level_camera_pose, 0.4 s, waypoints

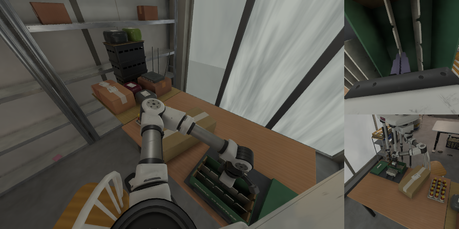R 245 602 200, 0 100 0, -68 0 -74, 2. Base. Head -21 41. Camera 669, 0 66 75, 100 0 0
R561651300500600500432500426002 B500500500 E500500

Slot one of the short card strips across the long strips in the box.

R561651300500600500432500426014 E501500
